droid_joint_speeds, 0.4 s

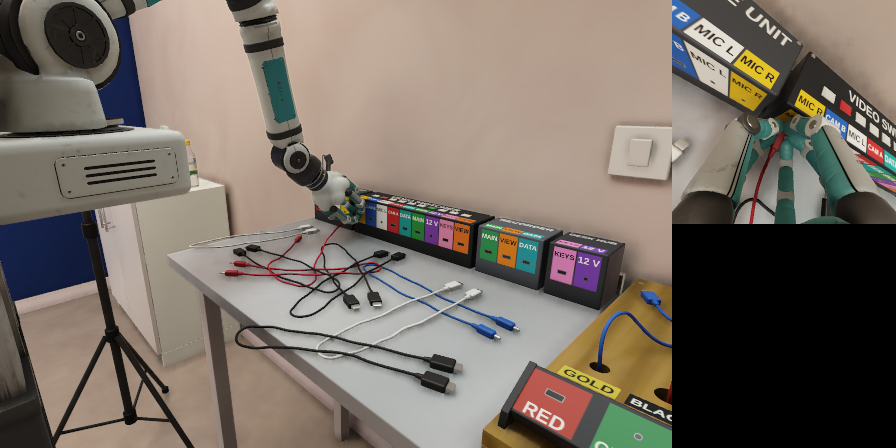R joints -18 52 112 28 -34 98, 677 135 65, 75 -3 -66, -24 -94 -23, 13, tips 0 -14 145, 11 -4 145, 7 10 145, -7 15 147, -15 -8 146. Torso joints 807. Base. Camera -31 -608 350, 62 72 -29, 75 -66 -3

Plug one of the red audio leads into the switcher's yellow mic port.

[-0.01, -0.05, 0.06, 0.01, -0.01, 0.00, 0.74, 0.000, -0.017, 0.001, 0.036, -0.012, 0.003, 0.012, 0.018, 0.001, -0.014, 0.019, 0.001, -0.022, -0.007, 0.001, 0.000, 0.000, 0.000, 0.000]
